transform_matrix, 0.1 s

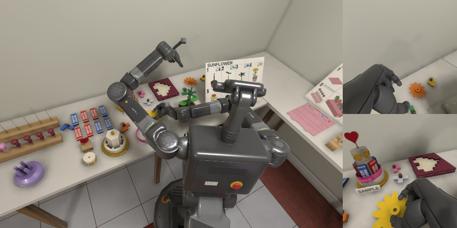R 400 302 38, -6 70 -71, 100 9 0, 24, tips 15 20 124, 15 74 125, 7 43 74, -10 40 66, -22 39 59. L 648 171 244, 15 -57 -81, -96 -27 1, 24, tips 15 -20 125, 15 -74 126, 7 -43 74, -10 -40 66, -21 -39 59. Base. Camera -300 252 886, 64 -5 -76, 3 -100 8
right matrix: -0.065 0.996 -0.064 0.400 0.705 0.091 0.704 0.302 0.706 0.001 -0.708 0.038; gripper: 0.024; thumb: 0.015 0.020 0.124; index: 0.015 0.074 0.125; middle: 0.007 0.043 0.074; ring: -0.010 0.040 0.066; little: -0.022 0.039 0.059
left matrix: 0.222 -0.963 0.152 0.648 -0.777 -0.269 -0.570 0.171 0.589 0.008 -0.808 0.244; gripper: 0.024; thumb: 0.015 -0.020 0.125; index: 0.015 -0.074 0.126; middle: 0.007 -0.043 0.074; ring: -0.010 -0.040 0.066; little: -0.021 -0.039 0.059
base: 0.000 0.000 0.000

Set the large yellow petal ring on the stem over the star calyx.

right matrix: -0.070 0.996 -0.058 0.400 0.704 0.091 0.704 0.309 0.706 0.008 -0.708 0.024; index: 0.015 0.073 0.126; middle: 0.007 0.044 0.073; ring: -0.010 0.040 0.065; little: -0.021 0.039 0.060
left matrix: 0.222 -0.963 0.152 0.648 -0.777 -0.269 -0.570 0.172 0.590 0.008 -0.808 0.244; thumb: 0.015 -0.019 0.125; little: -0.021 -0.040 0.059
